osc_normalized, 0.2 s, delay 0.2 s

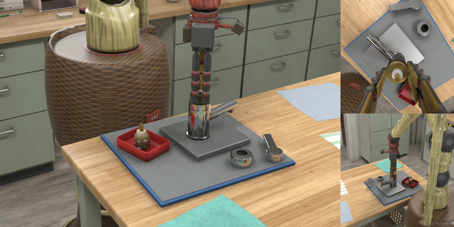R 444 -94 151, 1 0 -100, 58 -82 1, 47. Camera 1138 -1024 674, -58 68 -45, 76 65 2

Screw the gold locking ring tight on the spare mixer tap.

[-0.005, 0.001, 0.002, 0.000, 0.000, 0.000, 0.12]
